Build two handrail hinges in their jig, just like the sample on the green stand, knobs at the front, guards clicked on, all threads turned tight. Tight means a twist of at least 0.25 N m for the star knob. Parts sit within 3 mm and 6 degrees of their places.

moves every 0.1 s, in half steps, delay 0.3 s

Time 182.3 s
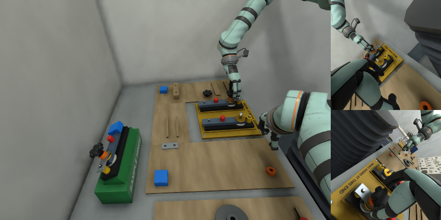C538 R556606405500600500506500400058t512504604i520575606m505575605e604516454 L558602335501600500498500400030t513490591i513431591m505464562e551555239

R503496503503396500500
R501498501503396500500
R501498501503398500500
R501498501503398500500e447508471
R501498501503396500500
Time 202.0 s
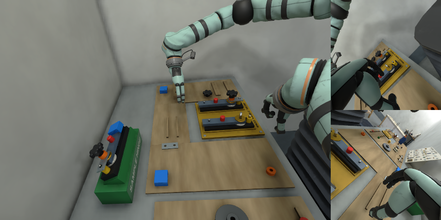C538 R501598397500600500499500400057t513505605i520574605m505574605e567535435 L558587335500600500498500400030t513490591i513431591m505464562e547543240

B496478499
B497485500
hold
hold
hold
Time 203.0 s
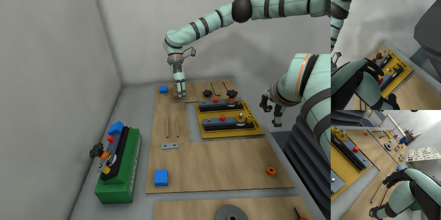C538 R502598402500600500499500400057t513505605i520574605m505574605e568535442 L559587341501600501498501400030t513490591i513431591m505464562e548543247

hold
hold
R503500497e501516499 L503496497
R503510500e501538499 Le494502503
R503518500e501554499 L501496501e490506501
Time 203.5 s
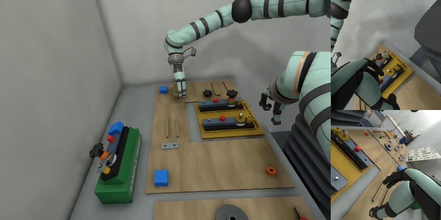C538 R503598404500600500499500400057t513505605i520574605m505574605e569535442 L560587343500600500498500400030t513490591i513431591m505464562e548543247

R503524500e503560500 Le486508503
R501528499e501562501 L501494499e483510503
R500532497e499564501 L503494497e480510502
R501532499500500500500e497562503 L503496497e480512502
R503530500e497558503 Le482512504
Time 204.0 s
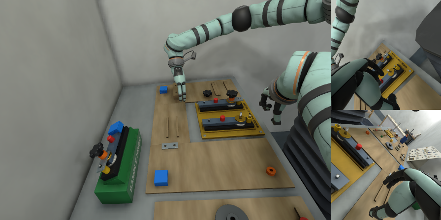C538 R503603404500600500499500400057t513505605i520574605m505574605e570545443 L560587343500600500498500400030t513490591i513431591m505464562e546544247

R503526497e499552501 Le484510504
R503520497e497544500 L503498497e486508503
R503512497e497534500 Le490508501
Re497524497
hold
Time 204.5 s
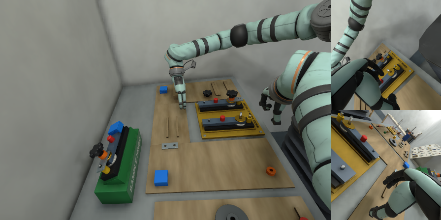C538 R503613404500600500499500400057t513505605i520574605m505574605e570561444 L560586343500600500498500400030t513490591i513431591m505464562e541547249

hold
hold
hold
hold
R494494514500514500500t500503500i500499500m500499500 L480508502t501497499i501505500
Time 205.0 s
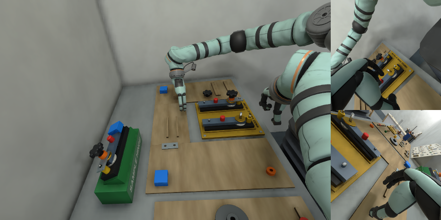C538 R503614404500600500499500400057t513505605i520574605m505574605e571566444 L560586343500600500498500400030t513490591i513431591m505464562e540548249

R485492534500532500500t500511500i500495500m500495499 L455518508
R473492559501558501500t500504500i500498500m500498500 L426532513500498503500t500496499i500504500
R463492583501580501500t500498500i500501500m500501500 L399544516t500497500m500500499
R457492597500592500500i500502500m500502500 L384550520501498504500t500499500m500499500
R454492602500596500500m500501500 L377552519i500502500
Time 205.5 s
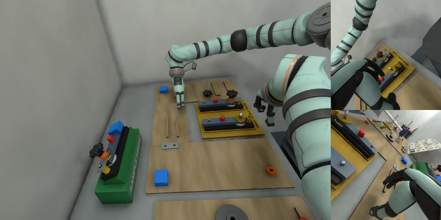C538 R501614408500600499487500401052t513508605i520572605m505572605e572566446 L555589344501600500498500400026t513488591i514435591m505464562e540550249

R453492604501600501500 L377554519501498504500t500498500i500504499m500500499
R453490601503598503500 L377554519500498506500t500501500i500501500m500501500
R457490594503592503500 L375554520500498506500t500499500i500498500
R463492583501580501500 L378552520501498507500m500500501
R473500559501558501500 L389546518
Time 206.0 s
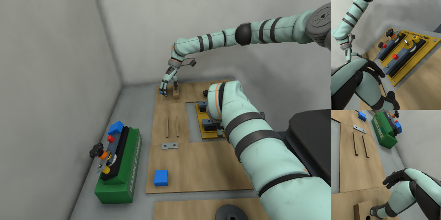C538 R489613434501600499417501444054t513507605i520572605m505573605e579561452 L523603350499600500499500400022t513485590i514438591m505463562e540559256

R484508532501534501500 L405542514500498506500
R494504514501516501500 L438534510
L469526505t500501500
L490512501
hold
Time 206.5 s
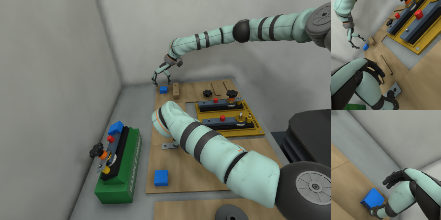C538 R480613453500600499400500504054t513506605i520572605m505573605e576558451 L491617355497600500500500400022t513484590i514436591m505463563e541565280

hold
L503496497
hold
hold
R503496497e497522491
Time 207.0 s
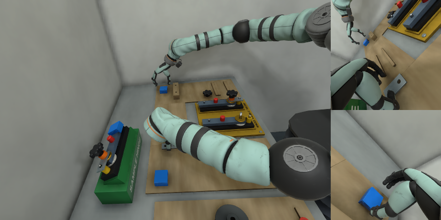C538 R480613454500600500400500506054t513506605i520572605m505573605e576558451 L487621356495600500501500400023t513485590i514436591m505463563e543565288

Re497542486
R503498497e498552480
Re495554477
Re493554473
Re491554467
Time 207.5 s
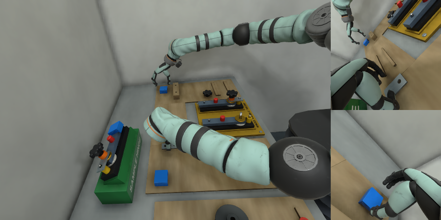C538 R480613454500600500400500506054t513506605i520572605m505573605e576562450 L487621356495600500501500400023t513485590i514436591m505463563e543565288

Re487550463
Re484546457
Re482538459
hold
hold
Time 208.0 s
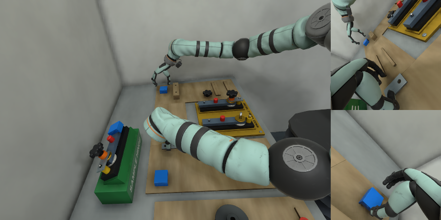C538 R480613454500600499400500506054t513506605i520572605m505573605e575577443 L487621356495600500501500400023t513485590i514436591m505463563e543565288

hold
L506504494
L507514493
L506520494
L504520496
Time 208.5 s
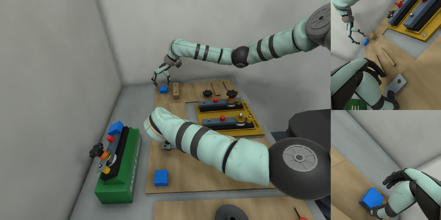C538 R480614454500600500400500506054t513506605i520572605m505573605e574582438 L487621356495600500501500400023t513485590i514436591m505463563e543565288

L504516499
R504496499 L504510499
L506504497
hold
Li500500502
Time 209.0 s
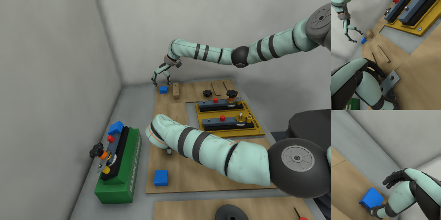C538 R480614454500600500400500506054t513506605i520572605m505573605e574582438 L487627356495600500501500400023t513485590i514436591m505463563e544567290

Lt501500501
Lt501498501i500502502
R501496499 L504502496499500501500t501496500i500504501
hold
Lt501496500i501505501
hold
Lt500497500i500504501
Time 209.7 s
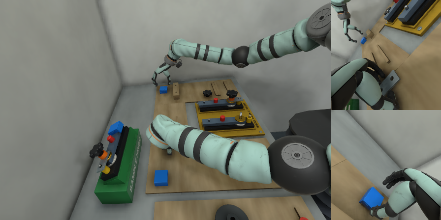C538 R480614454500600500400500506054t513506605i520572605m505573605e574582438 L487627356495600500501500400021t513484591i514438591m505463563e544567291

Li500504501
Lt500497500i500504501
Lt500502500i500500501
Lt500498499i500502499m500500499
Lt501495498i501505498m500500497
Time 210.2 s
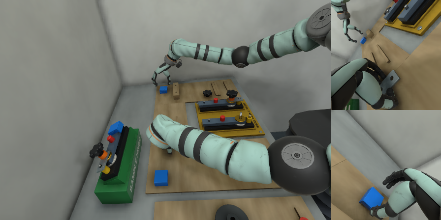C538 R480614454500600500400500506054t513506605i520572605m505573605e574582438 L487627356495600500501500400014t514480590i514443591m505463563e544567291

Lt501491497i501508497
Lt501493498i501507498m500500497
R501504499 Lt501492498i501509498m500500497
R504514499
R503520497 Lm500500497
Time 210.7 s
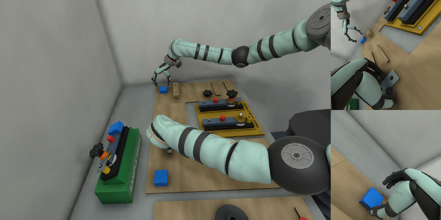C538 R480614454500600500400500506054t513506605i520572605m505573605e574582438 L487627356495600500501500400012t514478590i515444590m505463560e544567291

R501522499
R501518499
R503512497 Lm500500498
hold
R501498499
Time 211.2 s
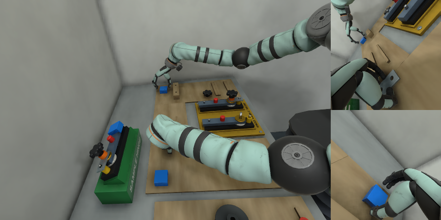C538 R480618454500600500400500506054t513506605i520572605m505573605e574583437 L487627356494600500501500400012t514478590i514444591m505463556e544567291

Lm500499498
hold
hold
L506498494
L506492494
L506480497
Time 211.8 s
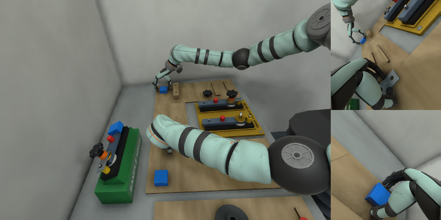C538 R480620454500600500400500506054t513506605i520572605m505573605e574584437 L487627356494600500501500400013t514478590i514444591m505462553e544567291

L510470499
L528470503
L551472509
L579470518
L606468526e494496448
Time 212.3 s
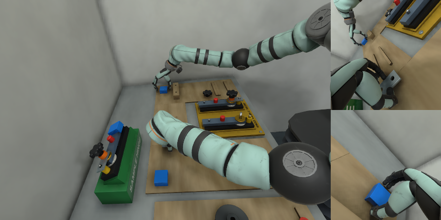C538 R480620454500600500400500506054t513506605i520572605m505573605e574584437 L488623356494600500501500400013t514478591i514444591m505462553e543567287

L621466531501502499500e492488460
L625462532
L627462533500502497500
L625462535
L624462533500502497500
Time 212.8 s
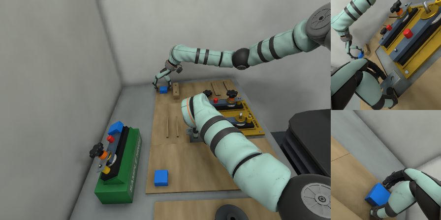C538 R480620454500600500400500506054t513506605i520572605m505573605e574584437 L514616363494600500500500400013t515478591i514444591m505462553e541566272

L622464532
L614468529501504499500
L597476526
L568500518
L538520508
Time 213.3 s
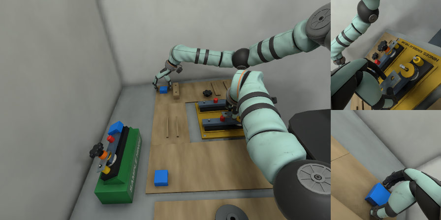C538 R480620454500600500400500506054t513506605i520572605m505573605e574584437 L547606372494600500499500400013t515478591i514444591m505462553e539562275

L517518500
hold
hold
L501496499
hold
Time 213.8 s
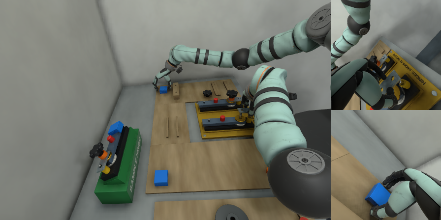C538 R480620454500600500400500506054t513506605i520572605m505573605e574584437 L560608375495600501498500400013t515478591i514444591m505462553e541563281

hold
L503498497497502494500
L501498496497504489500
L500500497
L501502499
L501504501
L500506503
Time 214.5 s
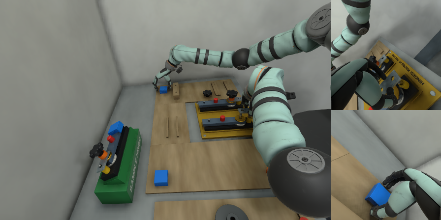C538 R480620454500600500400500506054t513506605i520572605m505573605e574584437 L560608375499600499496499400013t515478591i514444591m505462553e541563281

L500504500
L501502496
hold
L503498497
hold
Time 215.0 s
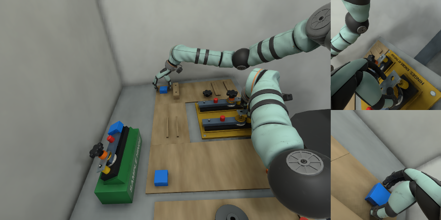C538 R480620454500600500400500506054t513506605i520572605m505573605e574584437 L559610376500600499496499400013t515478591i514444591m505462553e541564281

hold
L503512497
L503524497
L501520499
L501510499
hold
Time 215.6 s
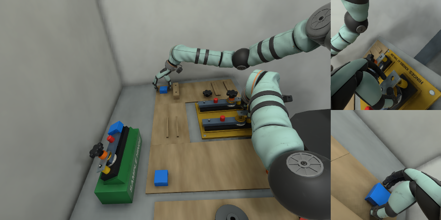C538 R480620454500600500400500506054t513506605i520572605m505573605e574584437 L559612376500600499496499400013t515478591i514444592m505462553e541565281

L503498497
hold
hold
Rt500503500i500497500m500497500 Lt499494497i501507497
Rt500505500i500495500m500495500 Lt500498499i501502499
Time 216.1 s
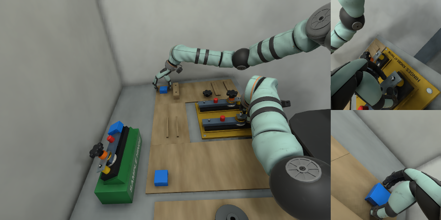C538 R480620454500600500400500506054t513506605i520572605m505573605e574584437 L559615376500600499496499400012t515478591i514444592m505462553e542568281

Ri500495500m500495500 Lt500501500i500499500
Rt500504500i500495500m500495500 Lt500502500
Rt500504500i500495500m500495500 Lt500503500i500498500
Rt500504500i500495500m500495500 Lt499506500i499493500m500501504
Rt500504500i500495500m500495500 Li499493500m500500505
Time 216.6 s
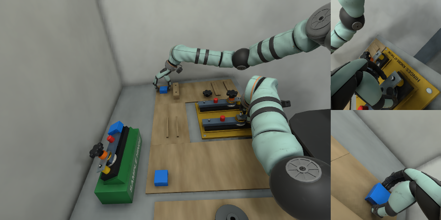C538 R480620454500600500400500506045t513510605i520568605m505568605e574584437 L560615376500600499496499400013t514479591i515444592m505462553e542568281

Rt500499500i500498500m500495500 Lm500500505
Rt500503500m500499500 Lm500500505
Rt500510499i500497500m500498499 Lm500501504
Rt501516497i500494499m500496498 Lm500501504
Rm500495498 Lm500500503
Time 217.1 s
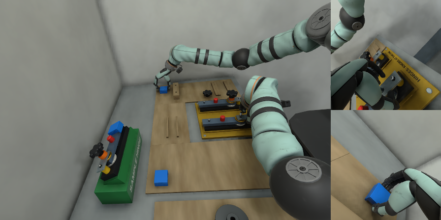C538 R480620454500600500400500506038t513512605i520563605m505562606e574584437 L559615376500600499496499400023t514485591i514437592m505463558e542568281

R503492497t501515497i499491498m500492498
R504476496 L501488499m500500502
R512458489 L501478496m500500501
R532452467m499492498 L503468489500504500500
R556456443501498499500e545524512 L505462476500508500500m500500499
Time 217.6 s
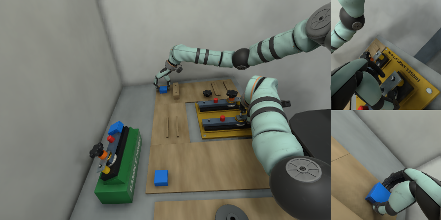C538 R480620454500600500400500506035t513515604i520562605m506563605e574584437 L560615376500600499496499400023t513485591i514436592m505463563e542568281

R576468424 L505476451500512500500
R588480410500498500500 L506496425500520500500
R592486406499496499500 L506506400501528499500e503510405
R594486404499496499500 L506510380500532500500e511508387
R594486404499496499500 L507512371500534500500e519500382
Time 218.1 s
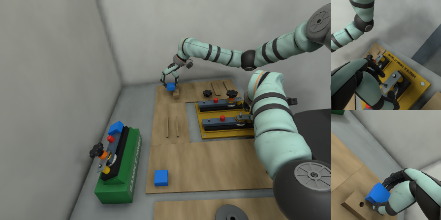C538 R493610440500600501400500505035t513515604i520562605m505562605e584588441 L560609368500600499489499401023t513485591i514436592m505464563e540563276

R592486406 L508510373499536499500e528494387
R584488417499498499500 L509508388499532499500e532490403
R571492429499496499500 L507510407499526499500
R548508451 L504516438499518499500
R527522474 L502520465499510499500
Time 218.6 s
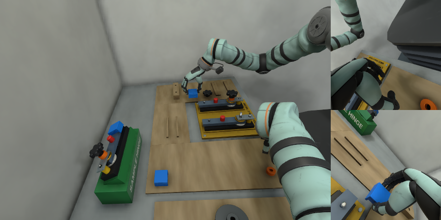C538 R518607415499600502400499503035t513515604i520562605m505562605e601594442 L561612336500600501459500409023t513485591i514436592m505464563e544564246

R512518489 L502514484
R504504496499500499500 L501502496499502501500
L501498499
hold
hold
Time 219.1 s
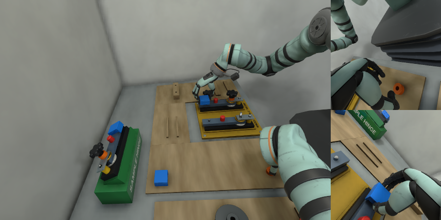C538 R526610406500600501400500501035t513515604i520562605m505562605e607597441 L562616324500600501449501414023t513485591i514436592m505464563e550564233

hold
hold
L501498501
hold
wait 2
Lt500500501i500499502
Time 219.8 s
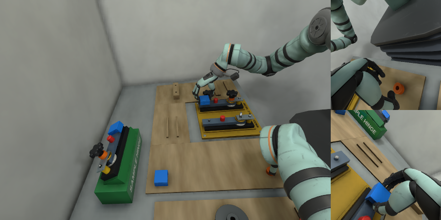C538 R526610406500600501400500501035t513515604i520562605m505562605e607597441 L562616324500600500449500414023t513485591i514436592m505464563e550564233

Lt500504506i500494508m499499509
Lt501512512i502484512m499492527
Lt500521511i504480510m499468539
Lt501521506i506483504m501448531
Lt499514501m501456515
Lm501474503
Li501499500
Lm500497500
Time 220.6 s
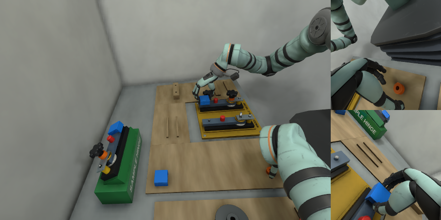C538 R526610406500600501400500501035t513515604i520562605m505562605e607597441 L562616324500600500449500414066t514504604i517414605m504436603e550564233

hold
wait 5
R501498499499500501500 L503506497t500495501i500504501m500502500
R503502500 L504514496499500499500t500488501i500510501m500507500
R503504500 L504520496t500484501i500514501m500512500
R501502499 L503522497t500487500i500512500m500511500
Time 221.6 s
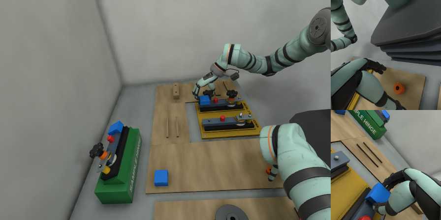C538 R526610406500600501400500501035t513515604i520562605m505562605e607597441 L562616324500600500449500414081t513510603i520411604m505410605e550564233

R501502499 L501518499t500488500i501511500m500512500
R501504499 L501512499t500494500i500511500m500512500
R503504500 L501506499t500493500i500505500m500512500
R503504500 Lt500495500i500505500m500505500
Lt499500500i500501500m500500499
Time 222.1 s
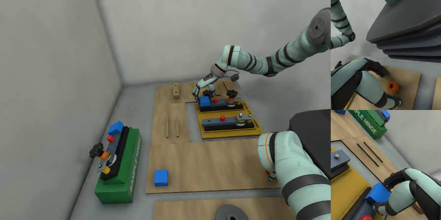C538 R526611406500600500400500501035t513515604i520562605m505562605e608598440 L562621324500600500449500414054t513493604i520428605m505424605e551567234

R501498499 Lt500496499i500504499m500502499
Lt500499500i500502500m500503500
Lt500497500i500502500m500501500
Rt501520496i499489498m500490498 Lt500500501i500499500m500501500
R501498499t503537486i498480494m500482493
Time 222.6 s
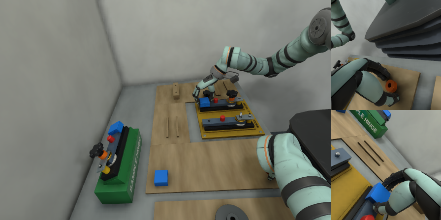C538 R526613406500600500400500501035t513515604i520562605m505562605e609599440 L562623324500600500449500414038t513486604i520436605m505434605e551568234

R500500497t507552471i497471489m499473487 Li500499500
R500504497t507553468i497470488m498472486
R501508499t508553467i496470488m498472486
R503512500
R501518499e507512487
R501522499t509553466
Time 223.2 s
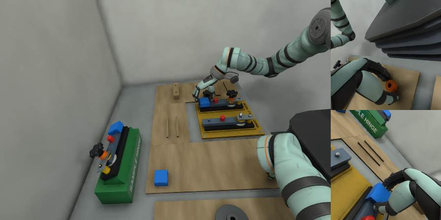C538 R526613406499600500400499501033t512515604i519561605m505561605e609599440 L562622324500600500449500414037t513485605i520436605m505436605e551568234

R501524499
R503524497
hold
hold
hold
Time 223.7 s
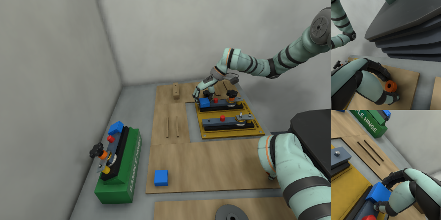C538 R526614406499600500400499502033t512516604i523560605m508561604e610600439 L562622324500600500449500414037t513485605i520436605m505436605e551568234

R501514499t507549472i494474490m496475489
R501506499t506544479i494478493m497478492
R503502497t505539485i494482495m496482494
R503500497t503532489i495485496m495485495
R503498500t503529492i498486497m497486496
R503496500t503527493i498487497m499487496
